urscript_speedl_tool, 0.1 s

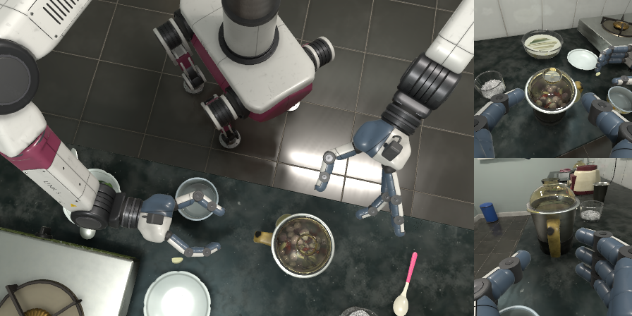R -44 824 44, 97 19 -17, -17 0 -98, 51, tips 0 -35 145, 23 34 147, 0 34 147, -23 34 147. L 186 709 91, -51 44 -74, -82 1 58, 65, tips 0 42 145, 23 -103 129, 0 -40 147, -23 -102 129. Camera 947, 0 98 22, 100 0 0

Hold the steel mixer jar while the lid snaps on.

halt
